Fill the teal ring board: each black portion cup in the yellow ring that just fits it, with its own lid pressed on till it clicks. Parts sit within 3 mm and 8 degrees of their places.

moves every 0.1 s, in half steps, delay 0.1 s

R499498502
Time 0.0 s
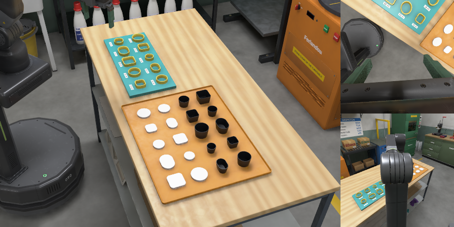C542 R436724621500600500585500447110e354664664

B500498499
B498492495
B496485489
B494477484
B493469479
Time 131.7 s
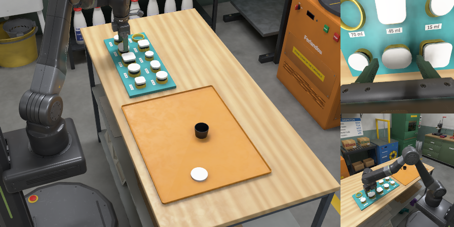C542 R450789682500600500534500406080e410685613

R533454421
R539474405
R544488399
R545494397
R545498397
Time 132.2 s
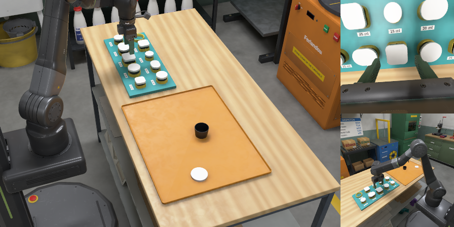C542 R461781657500600500534500406073e413673595

R543498396
R543498396
R543498396
R545498397
R545498397
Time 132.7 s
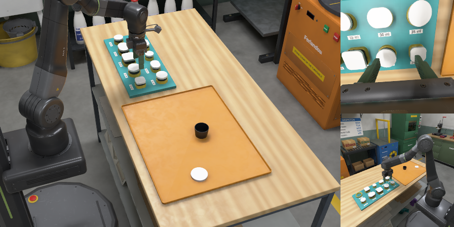C542 R472781632499600500534500406073e415669583

R543500396
R543498396
R545498397
R544498399
R544500399
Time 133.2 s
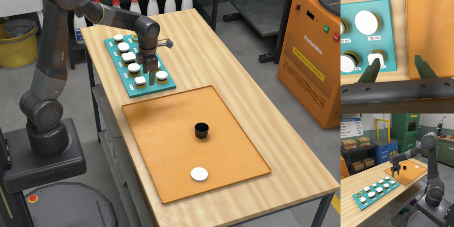C542 R483781605499600500534500406073e418666572

R545500397
R545498397
R545498397
R544498399
R544500399
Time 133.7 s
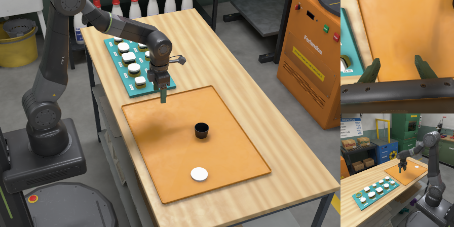C542 R495781577499600500534500406073e423665563

R544500399
R545498397
R545498397
R544500399
R544500399
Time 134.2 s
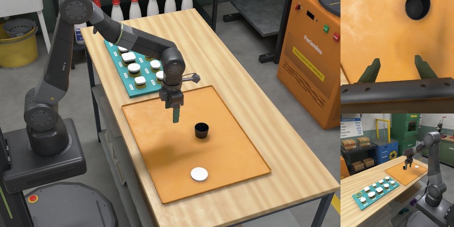C542 R507781550499600500534500406073e431668554

R544498399
R544498399
R544498399
R542500400
R542504400498498499500
